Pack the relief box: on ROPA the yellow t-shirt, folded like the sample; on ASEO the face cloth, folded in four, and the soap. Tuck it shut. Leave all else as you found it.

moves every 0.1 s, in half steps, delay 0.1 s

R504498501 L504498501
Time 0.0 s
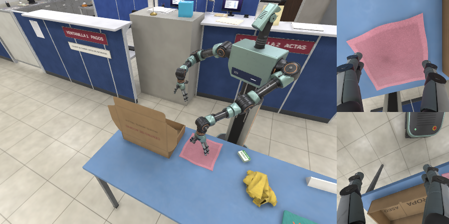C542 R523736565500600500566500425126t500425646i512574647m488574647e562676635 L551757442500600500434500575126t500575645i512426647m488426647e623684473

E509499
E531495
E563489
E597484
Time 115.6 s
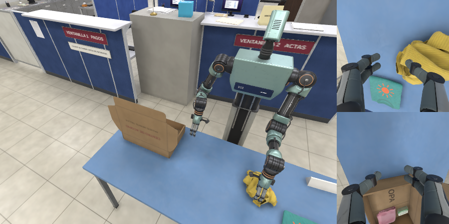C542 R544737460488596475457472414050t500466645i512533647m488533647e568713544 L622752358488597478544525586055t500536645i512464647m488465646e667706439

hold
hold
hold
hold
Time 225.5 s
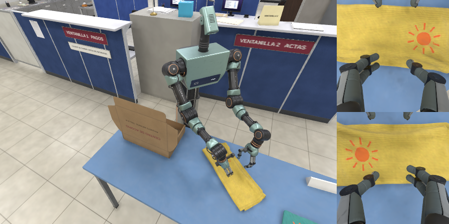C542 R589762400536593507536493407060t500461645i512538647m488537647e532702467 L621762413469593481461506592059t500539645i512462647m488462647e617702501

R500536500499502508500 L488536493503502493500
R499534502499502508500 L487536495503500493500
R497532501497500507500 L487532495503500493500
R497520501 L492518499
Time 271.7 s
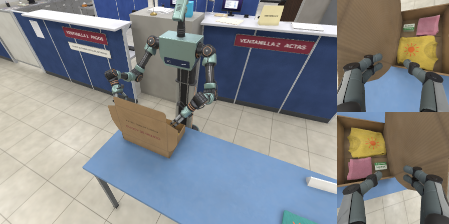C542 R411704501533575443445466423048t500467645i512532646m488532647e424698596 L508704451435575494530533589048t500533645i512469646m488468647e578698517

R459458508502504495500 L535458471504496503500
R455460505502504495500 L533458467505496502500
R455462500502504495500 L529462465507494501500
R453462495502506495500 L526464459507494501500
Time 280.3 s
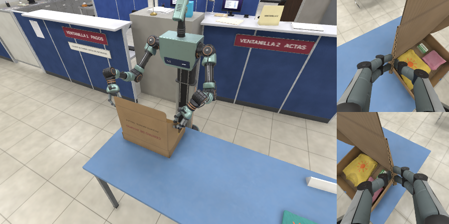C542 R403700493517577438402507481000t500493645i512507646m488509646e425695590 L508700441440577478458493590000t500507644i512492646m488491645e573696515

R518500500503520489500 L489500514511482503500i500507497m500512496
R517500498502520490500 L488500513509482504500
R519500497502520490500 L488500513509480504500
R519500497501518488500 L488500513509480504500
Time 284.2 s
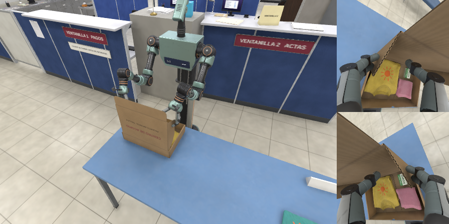C542 R416700488493580441429538560061t500464645i512536646m488548644e449701579 L497700448456580460410462523062t500537646i512463646m488451645e551701528

Rm500489502 Lm500511501
Rm500489501 Lm500511501
Rm500490501 Lm500510501
Rm500491500 Lm500509500
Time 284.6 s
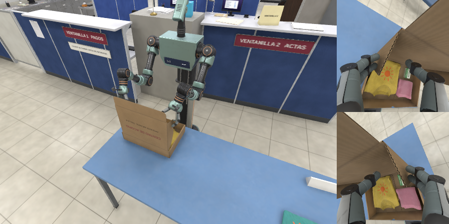C542 R415700488493580441429538560057t500464645i512536646m488540646e449701579 L497700448456580460410462523058t500537646i512464646m488459646e551702528

Rm500492500 Lm500509500
Rm500493500
Rm500493500
hold
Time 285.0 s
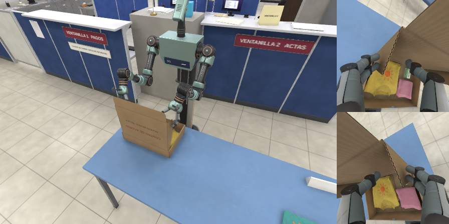C542 R415700488493580441429538560055t500464645i512536646m488535647e449701579 L497700448456580460410462523056t500537646i512464646m488463647e551702528

hold
hold
R501494506t500501500i500499500m500494499 L502494504t500499500m500506499
R496480522t500505500i500495500m500498499 L518478509t500491500i500509500m500502499
R489464539m500499499 L535458516t500488500i500512500m500501500
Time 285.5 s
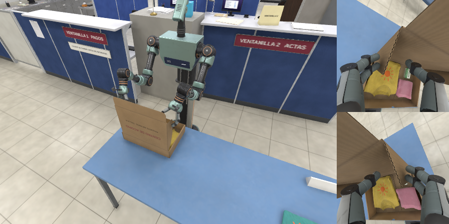C542 R415700488493580441429538559054t500464645i512536646m488534647e449701579 L497700448456580460410462523055t500537646i512464646m488464647e551702528

R486454548t500501500i500499500m500498499 L544448520i500512500
R488450547498498501500t500503499i500499499m500494499 L544450520498502501500t500500499i500499500m500504500
R492450538497492504500t500507498i500495499m500491499 L540460513496508500500t500499498i500498499m500508499
R497454524499486507500t500513497i500490498m500488498 L535474507490516498500t500489496i500507498m500517497
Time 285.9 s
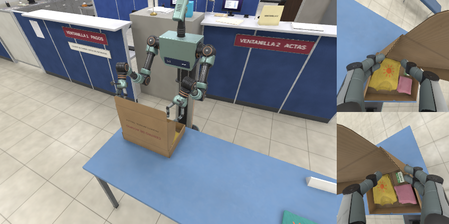C542 R413691497493580440429538559048t500467645i512532646m488531646e441701583 L505690451455580459411462523039t500526645i512474646m488465647e557701524

R502460513499478512500t500512498i500490499 L529486503486522498500t500486497i500510498
R505462506496472513500t500495502i500502501m500505501 L524490503484528499500t500501502i500501501m500501501
R507464505494470514500 L522492504484530499500t500504502i500498501m500498501
R505464506495470516500 L520492503482530500500t500507503i500498502m500498502
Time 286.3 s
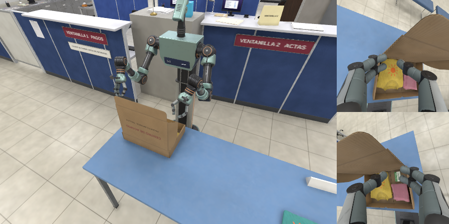C542 R413682500496578438418533547028t500478643i512524645m488522645e435698583 L511686452450576459415466540021t500517643i512479645m488479645e569701521

R505464506497470515500 L518492504481532498500
R507466505497470515500 L517494503481532498500
R508468503496470513500t500499500 L516494501482530500500
R508470503494470514500 L516496501482530500500
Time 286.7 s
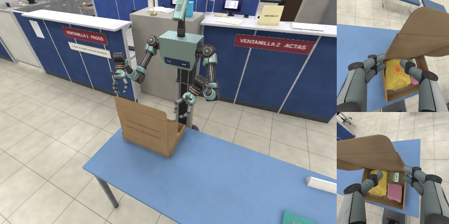C542 R414675501502576435407524526044t500469646i512530646m488530646e431695582 L514685452442572462427474563030t500524646i512477647m488476647e582699519

R507472501495470516500 L514496502482530500500
R507474501495470516500 L513496500479532499500
R509476500496470513500 L513496500479532499500
R509478500496470513500 L513496500482530500500
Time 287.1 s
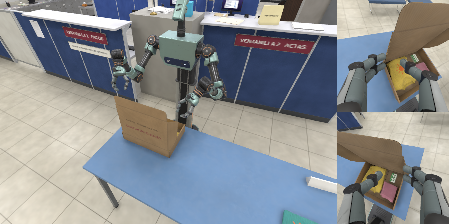C542 R416669500508574433401514504045t500468646i512530646m488530646e427692581 L517684452434567466443484580030t500524646i512477647m488477647e594696519

R509482500497470515500 L514496497482530500500
R509486500495470516500 L514498497481532498500
R508488498494472514500 L513500495481532498500
R507492496496472513500 L513500495481530498500
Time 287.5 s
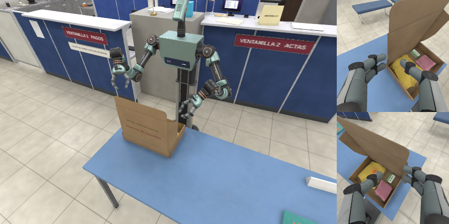C542 R418666500514574434402503482045t500468646i512530646m488530646e425689580 L520684451427563474463496593030t500524646i512477647m488477647e602693519

R504494491497474513500 L512500494481530498500
R504494487496474513500 L511502490479532499500
R504494482495476512500 L510506488482532500500
R502494479497476511500 L510510488482530500500
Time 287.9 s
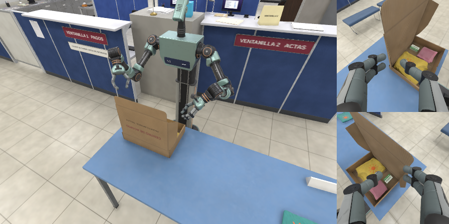C542 R419665498520573435408492462045t500468646i512530646m488530646e425687577 L522685449423561482485510598030t500524646i512477647m488477647e605690517

R502492472497476513500 L507512487481530498500
R500494469496476513500 L506512486481530498500
R501494466495476512500 L506514481481530498500
R497496463495476512500 L507516478481530498500
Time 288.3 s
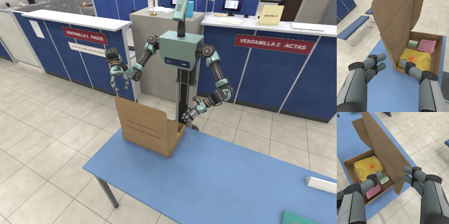C542 R420664491525574437417483447045t500468646i512530646m488530646e427683572 L524687446420559492507523597030t500524646i512477647m488477647e602689515

R498496461496476513500 L505516479481530498500
R499496458496476513500 L505516479479532499500
R499496458497478511500 L503518480479532499500
R498496461497478511500 L503518480481528498500
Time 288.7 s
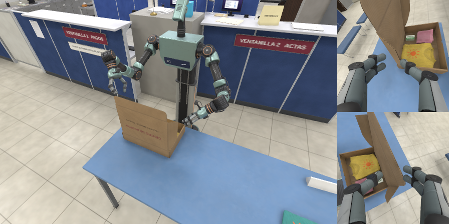C542 R419663482530574440430474433045t500468646i512530646m488530646e429677566 L525691441420559502529536589030t500524646i512477647m488477647e595687510

R497496477497486508500 L502510490490516498500
L502502499496506497500
L500496504
hold
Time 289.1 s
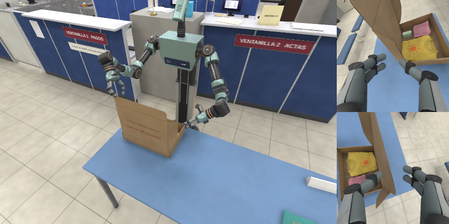C542 R419663476532575443439470427045t500468646i512530646m488530646e429671563 L525694438421560508541542581030t500524646i512477647m488477647e590685507

hold
hold
R498500501
R498500501 L499498503
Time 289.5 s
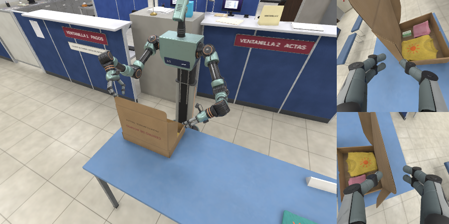C542 R419663477532575442439470427045t500468646i512530646m488530646e429672563 L525694438421561508541542581030t500524646i512477647m488477647e590684507

L499498503
R500498504
hold
hold
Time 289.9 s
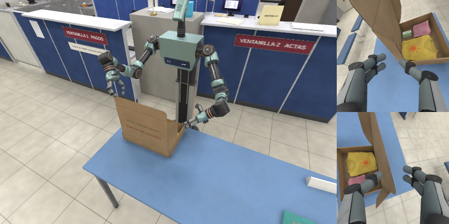C542 R419663476532575442439470427045t500468646i512530646m488530646e429672563 L525694438421561508541542581030t500524646i512477647m488477647e590684507

R504508500t500508500i500492500m500492500
R512516496t500512500i500489500m500488500
R515520494t500512500i500488500m500488500
R513520495t500502500i500499500m500499500
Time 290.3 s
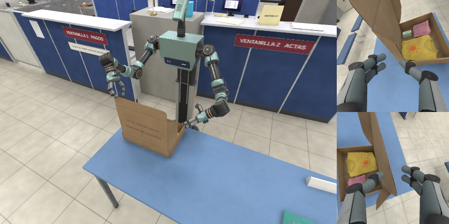C542 R420665476532575442439470427033t500474646i512524646m488525647e430673563 L525694438421561508541542581030t500524646i512477647m488477647e590684507

R513520495t500506498i500495499m500496499
R513520495t500501500i500499500m500499500
R513520495t500506498i500495499m500495499
R513520495t500509497i500493498m500493498
